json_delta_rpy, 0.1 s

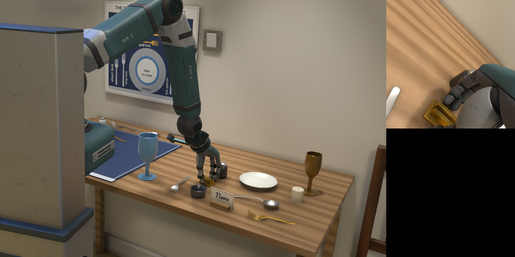R 523 -267 19, -4 -5 -100, 88 -47 -1, 35, tips 16 22 124, 21 72 126, 5 72 125. Base. Camera -749 -501 583, 93 22 -29, 24 -97 6

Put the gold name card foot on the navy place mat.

{"arm": {"grip": 0.27, "thumb": {"thumb_x": 0.1, "thumb_y": 2.0, "thumb_z": 0.0}, "index": {"index_x": 0.5, "index_y": -3.0, "index_z": 0.0}, "middle": {"middle_x": -0.5, "middle_y": -2.5, "middle_z": 0.0}}}
